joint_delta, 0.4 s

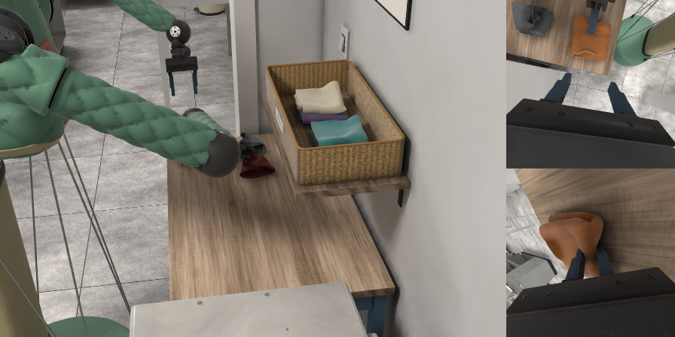R joints 61 5 -107 95 54 -45 97, 495 335 801, -3 50 -86, 5 -86 -51, 22. L joints 63 93 -95 120 101 -51 -74, 476 513 961, 1 -42 -91, -100 -1 0, 68. Torso joints 856. Base. Camera 496 -1549 1871, 9 85 -52, 99 -12 -3

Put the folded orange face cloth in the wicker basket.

R465527516497475600472487 L500500500498503500497500
